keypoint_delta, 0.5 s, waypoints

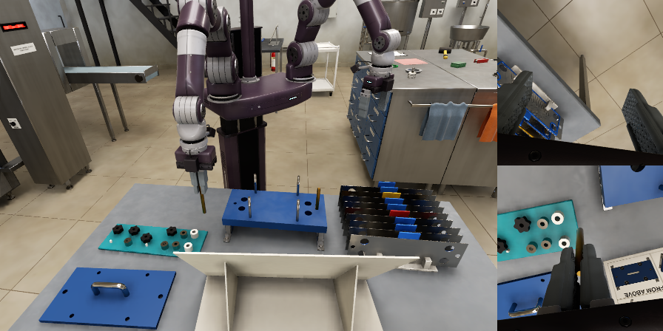R -153 451 630, -1 100 -2, 99 1 -16, 9. L 419 366 939, 0 100 0, 84 0 54, 94. Base. Camera 651, -2 52 85, 100 4 0

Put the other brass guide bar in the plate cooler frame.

R577516566511500502493499504 L501500501499500499499500499 B500500500
